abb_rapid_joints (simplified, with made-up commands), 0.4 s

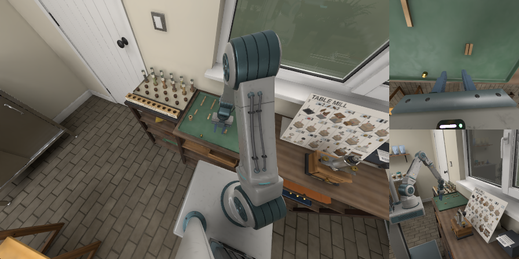R joints -39 38 -18 121 24 36 -2, 402 172 65, -19 -2 -98, 9 -100 1, 36. Torso joints 539. Base. Camera -14 174 754, 47 18 -87, 35 -94 0
MoveAbsJ [-39.5,37.7,-17.7,121.3,24.4,35.8,-2.5], v10, fine, tool0;
g_MoveTo 36.1;
Set_torso [539.5];
Set_base [0.0,0.0,0.0];

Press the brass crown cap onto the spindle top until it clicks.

MoveAbsJ [-46.8,41.4,-17.6,114.7,29.9,39.4,8.9], v200, fine, tool0;
Set_base [0.0,-0.1,0.0];
